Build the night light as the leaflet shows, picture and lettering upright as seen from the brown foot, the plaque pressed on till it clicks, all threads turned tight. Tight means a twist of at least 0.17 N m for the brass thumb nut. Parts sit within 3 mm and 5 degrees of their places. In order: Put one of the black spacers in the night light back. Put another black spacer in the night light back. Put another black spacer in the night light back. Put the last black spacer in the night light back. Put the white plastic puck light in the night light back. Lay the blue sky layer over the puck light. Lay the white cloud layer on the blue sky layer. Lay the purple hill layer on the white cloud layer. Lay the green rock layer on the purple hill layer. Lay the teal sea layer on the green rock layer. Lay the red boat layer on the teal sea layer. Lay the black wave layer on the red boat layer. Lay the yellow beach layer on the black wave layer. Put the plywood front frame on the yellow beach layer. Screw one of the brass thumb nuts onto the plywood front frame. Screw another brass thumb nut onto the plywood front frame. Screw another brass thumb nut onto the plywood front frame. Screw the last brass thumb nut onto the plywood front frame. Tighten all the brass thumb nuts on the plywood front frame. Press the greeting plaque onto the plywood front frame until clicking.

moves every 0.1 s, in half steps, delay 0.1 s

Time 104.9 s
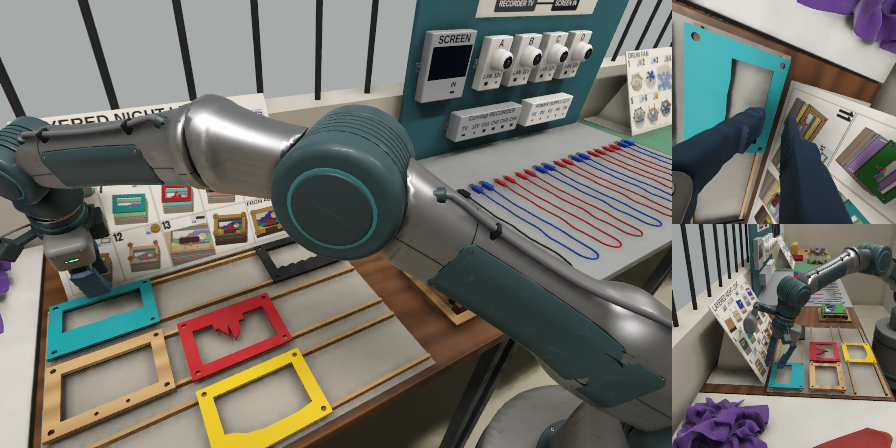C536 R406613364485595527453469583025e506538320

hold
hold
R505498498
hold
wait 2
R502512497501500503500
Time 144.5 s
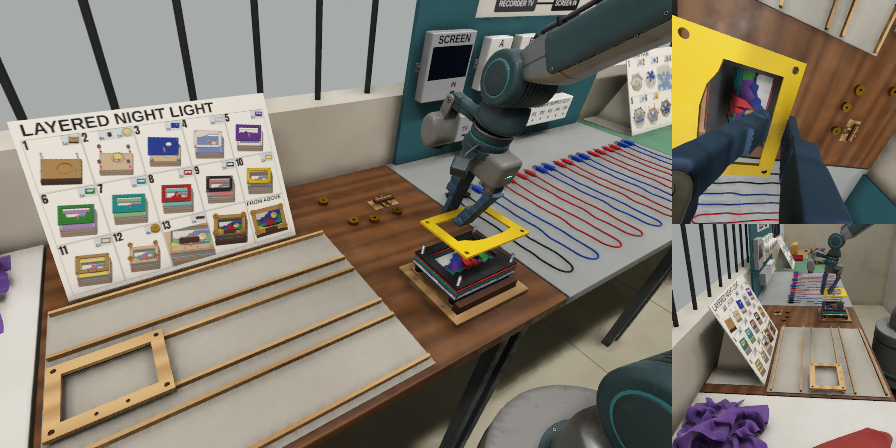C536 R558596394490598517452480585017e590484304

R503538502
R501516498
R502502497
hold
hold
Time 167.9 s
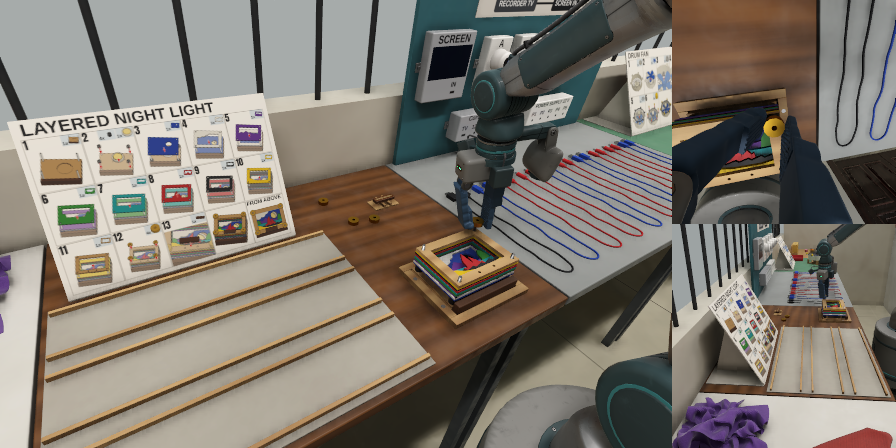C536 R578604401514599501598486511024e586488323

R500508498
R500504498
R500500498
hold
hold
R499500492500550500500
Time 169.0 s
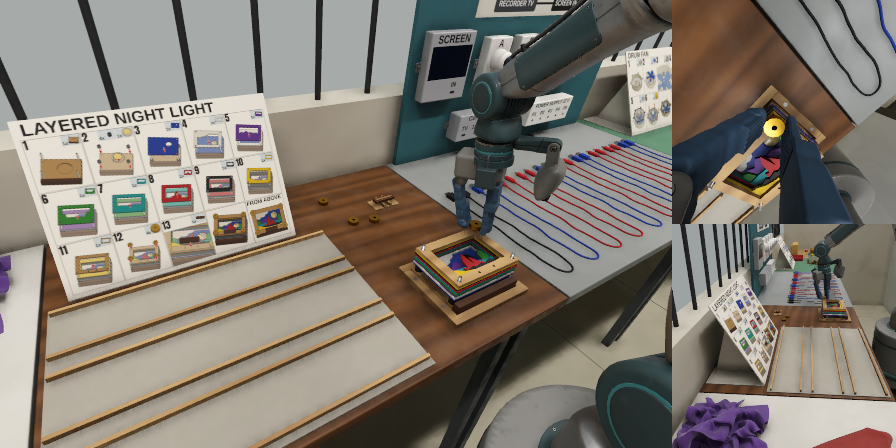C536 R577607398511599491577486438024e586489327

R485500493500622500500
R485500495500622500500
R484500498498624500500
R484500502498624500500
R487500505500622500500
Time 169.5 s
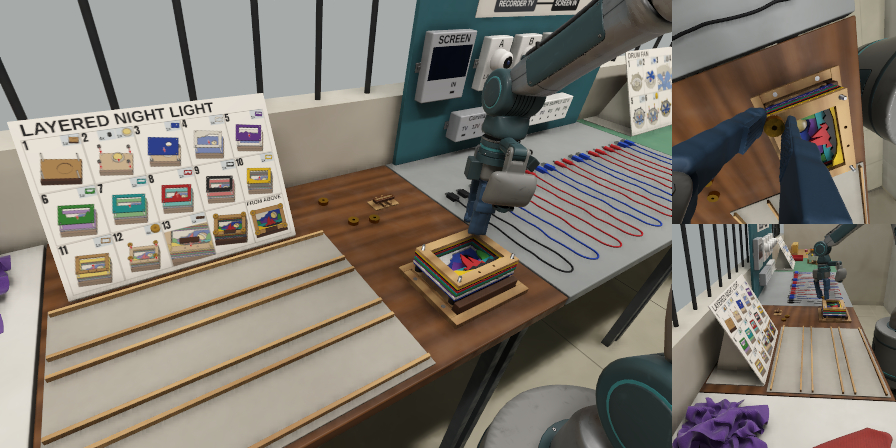C536 R574607397498599486489486402024e587489328

R488500508500622500500
R492500509500624500500
R494500511500624500500
R497500512501622498500
R500500510500622498500
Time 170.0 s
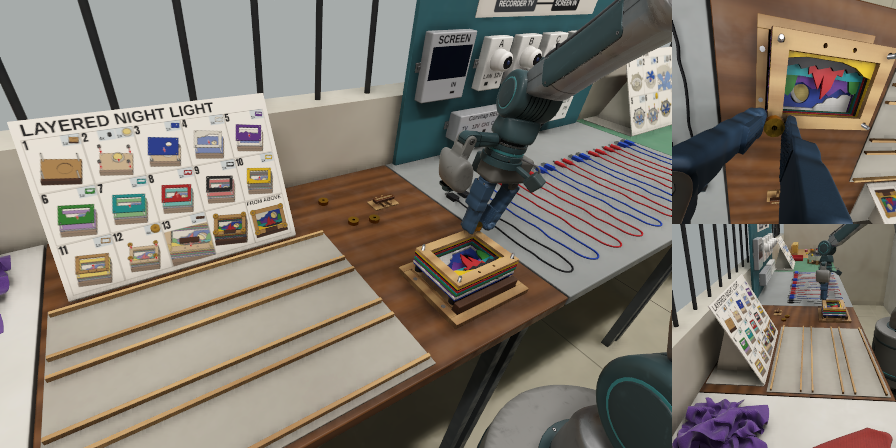C536 R571607400486599496406486468024e589488324

R504500510500622500500
R506500509500622500500
R508500507502618499500
R509500505502614499500
R512500502501612498500
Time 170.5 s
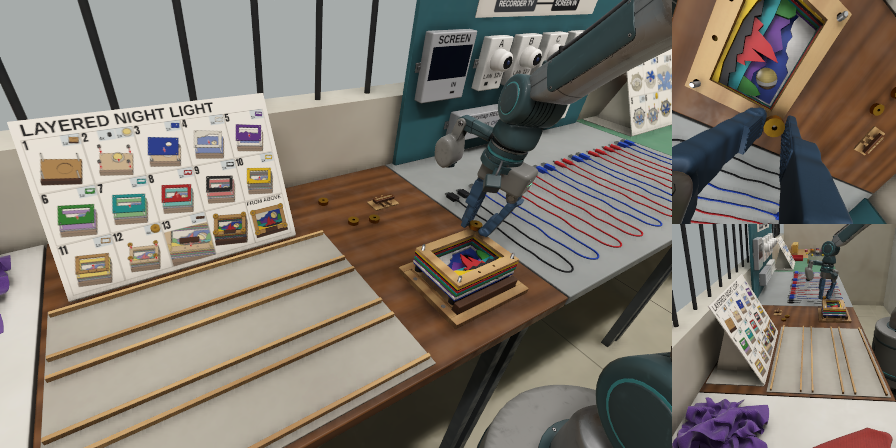C536 R572607403491599511438486577024e589487320

R512500499501612498500
R513500497501612498500
R512500495500614498500
R513500492500618498500
R511500490500620500500
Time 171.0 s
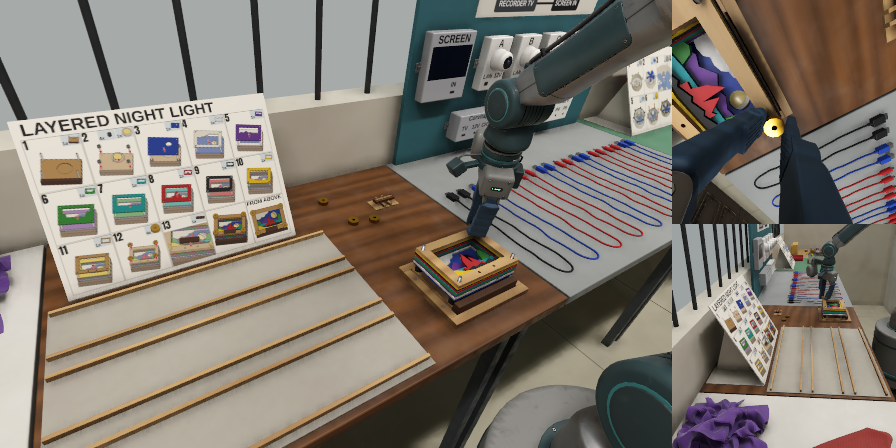C536 R576607403505599513534486593024e587487319

R508500490502596499500
R504500493501548499500
hold
hold
R501500498499500497510
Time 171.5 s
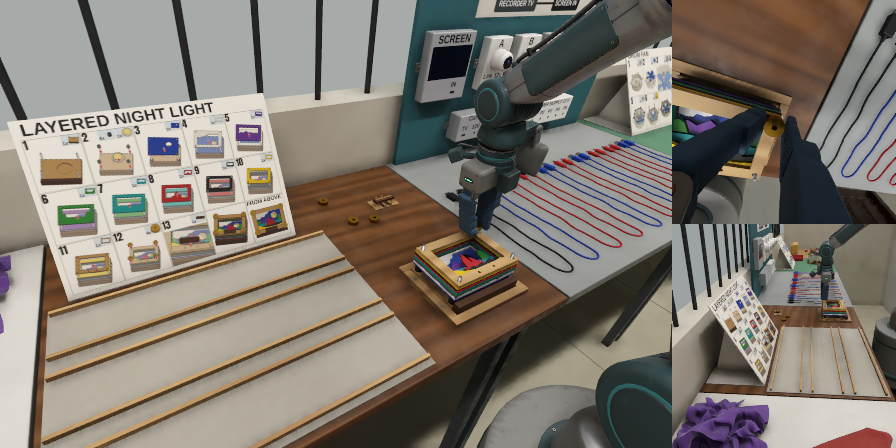C536 R577607402512599508584486553023e586488322

hold
R499500497500498500500
hold
R498498499500492500500
R495496504500450500500
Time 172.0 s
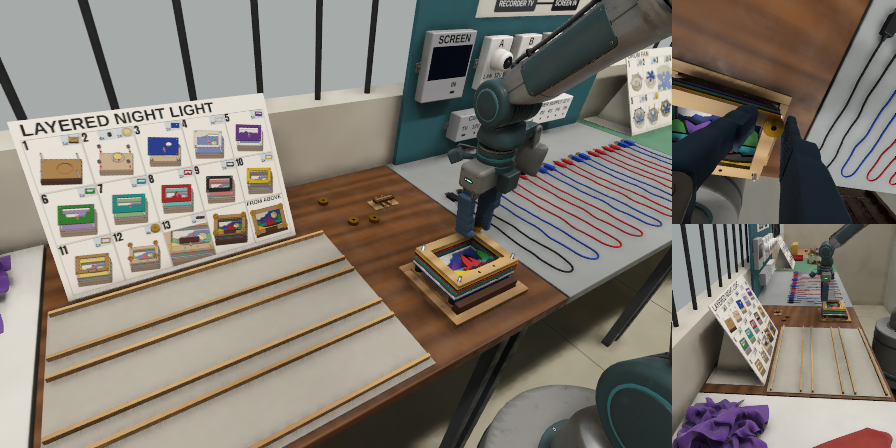C536 R577607402512599507583486553034e586488322

R492496509500404500500
R488496508499382502500
R485496507500382503500
R484496503501384502500
R484498500500382502500
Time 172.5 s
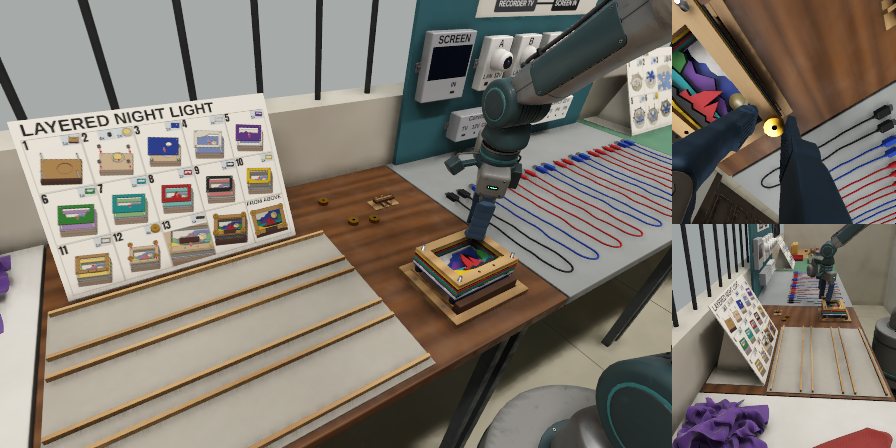C536 R575607404504599513522486597034e587487320

R484498494500382502500
R486498491500384502500
R488496488501382503500
R489498485500378503500
R493498483498378501500
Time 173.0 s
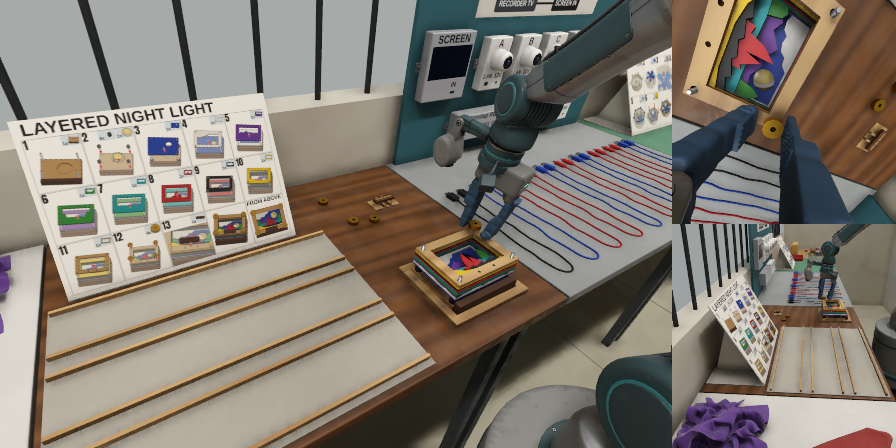C536 R571607403490599510426486565034e589487320

R497498481498378501500
R501498483499378502500
R503498482500378502500
R507498483500378502500
R511496485500376500500
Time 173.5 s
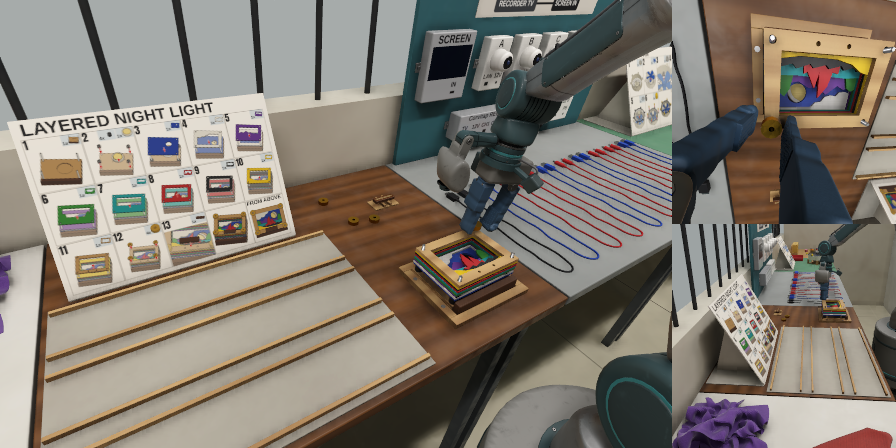C536 R570607399486599495409486462034e589488325

R514498488500378500500
R515498490500378500500
R518498495498378501500
R518498499498378501500
R518498503500378500500
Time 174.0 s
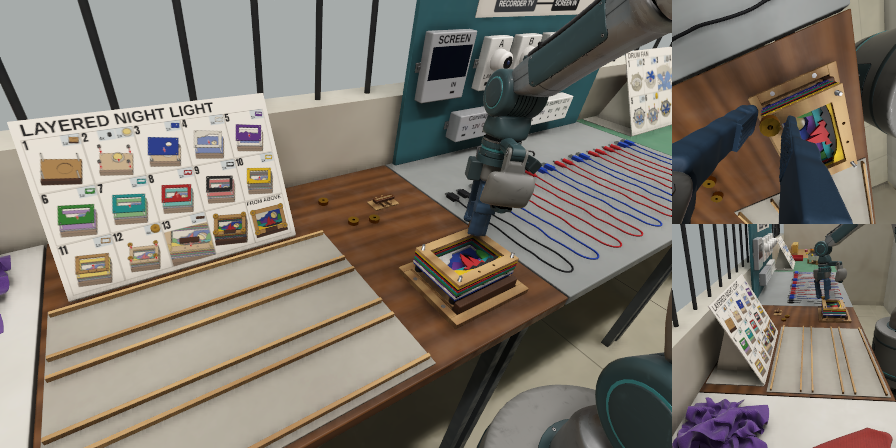C536 R574607396498599486495486401034e587489328

R515498505500378500500
R514498508500378500500
R512498511500378500500
R505498512501378502500
R499500514503380501466
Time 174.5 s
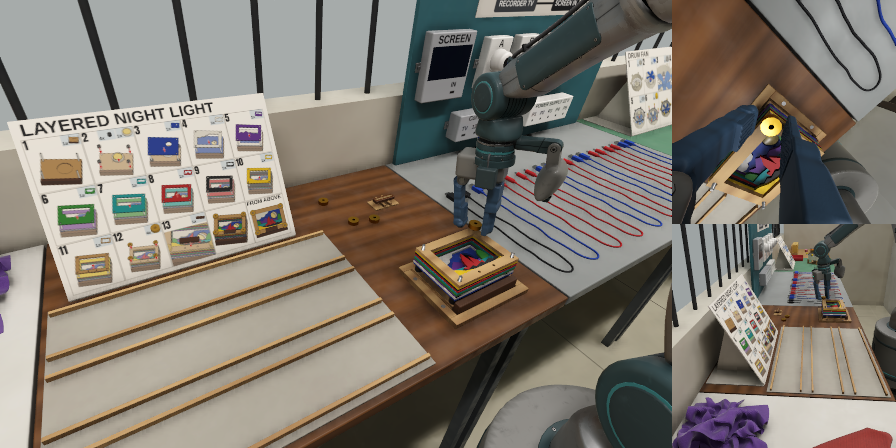C536 R578607398512599492587486453034e586489327

R496500509502414499500
R498498504500462500500
hold
R500498500502502500500
R499498494502538500500
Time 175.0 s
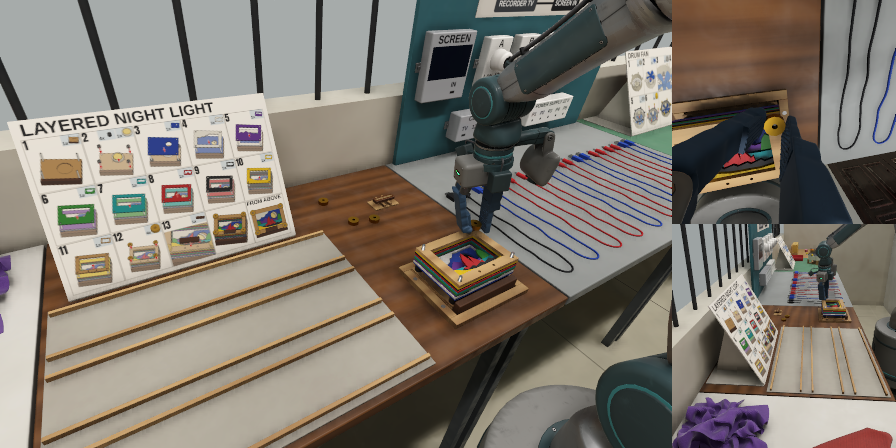C536 R577607401514599501598486512024e586488324

R499496488500586500500
R496496486500614498500
R494498487500620498500
R493498488499622498500
R490496490499622498500
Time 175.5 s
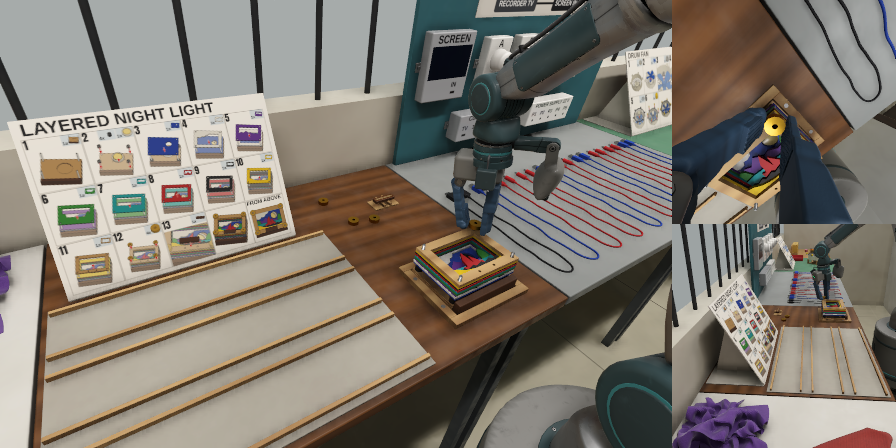C536 R577607398511599492581486443024e586489327

R490496491500622500500
R487498495501622498500
R486498498501622498500
R488498499500622500500
R488498502500622500500
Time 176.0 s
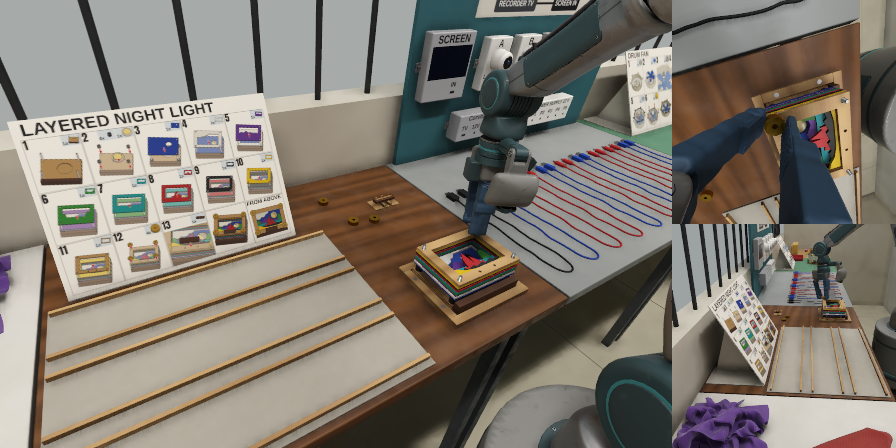C536 R573607397498599486484486402024e587490328

R491498504500622500500
R493498505500622500500
R495498506500622500500
R497500505500622500500
R498500506500622500500
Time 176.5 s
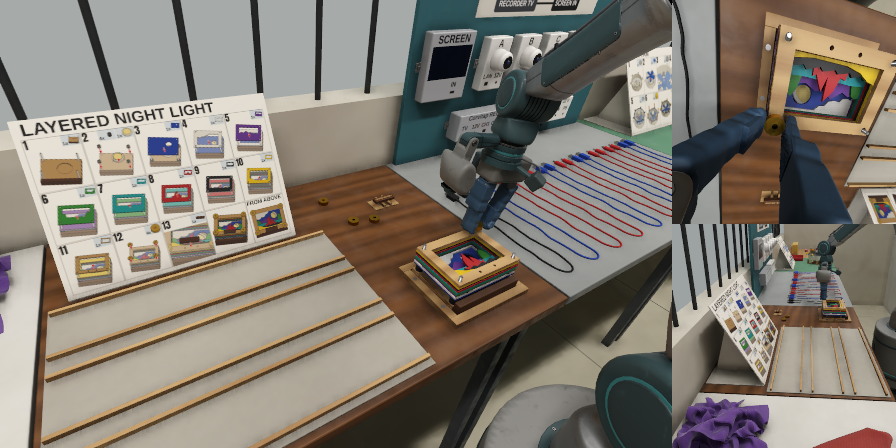C536 R571607400486599497405486472024e589488325

R502500504500624500500
R505500505500624500500
R507498506500618500500
R509498506500614500500
R510498504501612499500
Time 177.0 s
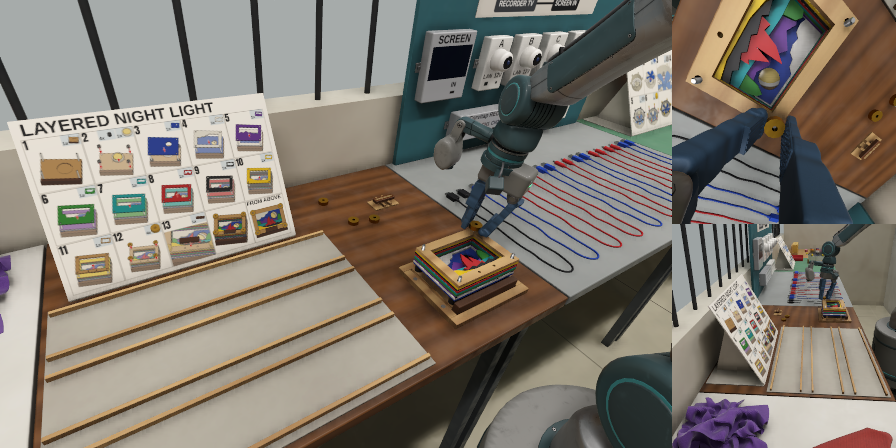C536 R572607403490599511433486573022e589487320

R512498500501612498500
R511498498501612498500
R513498496500614498500
R511498493500616498500
R512498490499618498500
